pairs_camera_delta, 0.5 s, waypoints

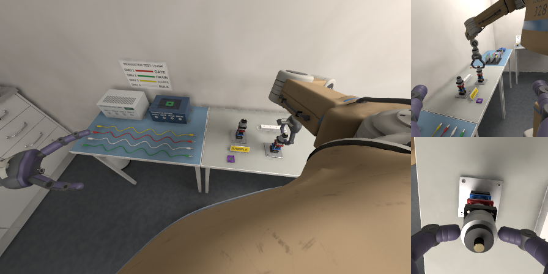R 420 3 742, 0 58 81, 5 -81 58, 41, tips 0 -29 130, 0 28 131. L -318 52 349, 96 -19 22, 28 85 -46, 126, tips 0 75 146, 0 -74 147. Base. Camera 746, 0 -58 -81

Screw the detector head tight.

R: position x=+1 y=+0 z=+0 rotation rx=+0.3 ry=+6.1 rz=+8.6 grip=-21 thumb thumb_x=+0 thumb_y=+5 thumb_z=-2 index index_x=+0 index_y=-9 index_z=-2 | L: position x=+0 y=+0 z=+0 | base forward=+0 left=+0 turn_left=+0.0
